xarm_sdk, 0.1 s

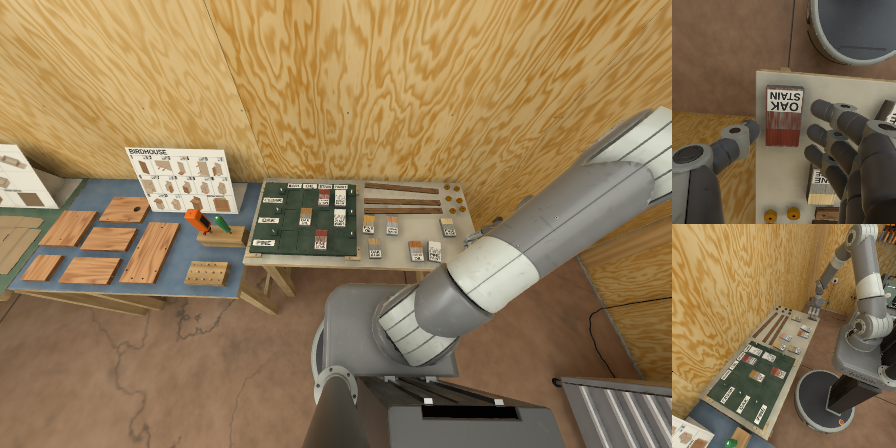R 363 -411 60, 0 1 -100, -1 100 1, 54, tips 0 -40 176, 30 38 178, 0 37 178, -30 38 178. Base. Camera 6 158 878, 50 1 -87, 1 -100 0
arm.set_servo_cartesian([363.4, -410.9, 60.0, 179.6, -0.2, -179.5])
arm.set_gripper_position(299)
arm.move_thumb(0.0, -39.6, 175.7)
arm.move_index(30.3, 37.8, 178.0)
arm.move_middle(0.0, 37.3, 178.0)
arm.move_ring(-30.3, 37.6, 178.0)
base.move(0.0, 0.0, 0.0)

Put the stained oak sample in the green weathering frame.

arm.set_servo_cartesian([364.7, -411.3, 45.1, 179.7, -0.2, -179.5])
arm.set_gripper_position(302)
arm.move_thumb(0.0, -39.9, 175.8)
arm.move_index(30.3, 38.2, 178.0)
arm.move_middle(0.0, 37.1, 177.9)
arm.move_ring(-30.3, 37.1, 178.1)
